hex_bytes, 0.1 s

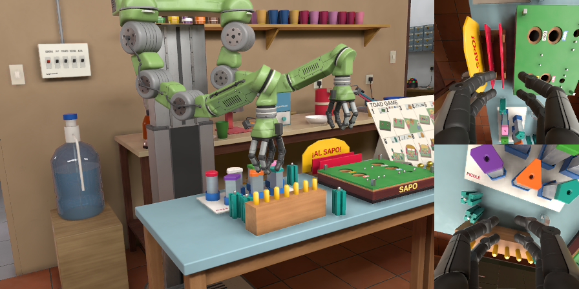R 135 297 1098, 0 100 1, 71 -1 70, 26, tips 18 -21 146, 18 21 146, -18 21 147, -18 -21 146. L 457 236 1429, 0 100 0, 40 0 -92, 37, tips 18 27 147, 18 -26 147, -18 -26 146, -18 27 147. Base. Camera 1236, -1 20 98, 100 5 0

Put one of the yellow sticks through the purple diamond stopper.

7AF7887F78007E68F0CBE800800800800800800800800800800800800800800800800800800B49800800800800800800800800800800800800800800800
